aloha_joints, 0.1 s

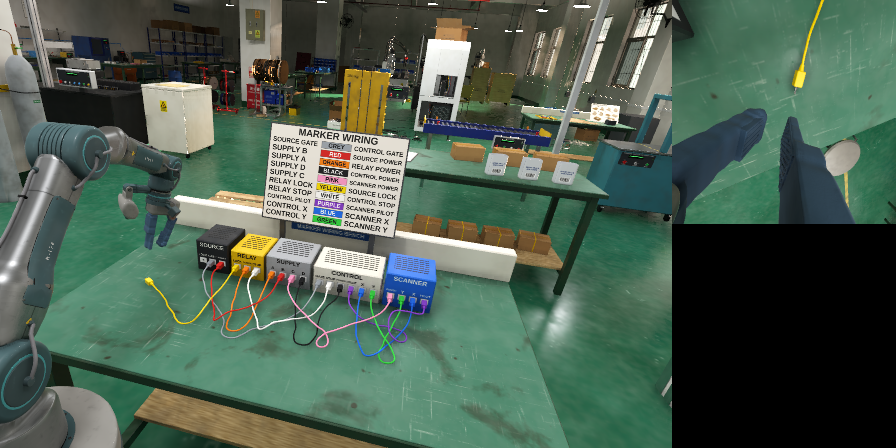R joints 3 37 78 11 77 -53, 617 12 901, -20 19 -96, -69 67 28, 21. Torso joints 44. Base. Camera -406 -516 1481, 91 -3 -41, 0 -100 8
[0.058, 0.653, 1.364, 0.190, 1.337, -0.920, 0.23, 0.044, 0.000, 0.000, 0.000]

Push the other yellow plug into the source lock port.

[0.097, 0.565, 1.550, 0.175, 1.255, -1.013, 0.23, 0.044, 0.000, 0.000, 0.000]
